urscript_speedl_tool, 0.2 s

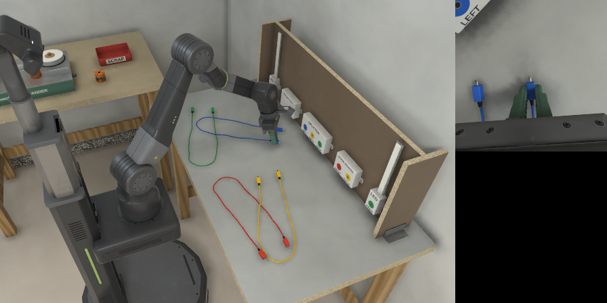R 193 1058 1197, 23 97 -7, -28 0 -96, 12. Base. Camera 1902, 0 68 73, 100 0 0

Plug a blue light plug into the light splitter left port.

speedl(in_tool([0.029, -0.001, -0.132, 0.00, 0.00, 0.00]), a=5)
rq_move(255)
set_base([0.000, 0.000, 0.00])
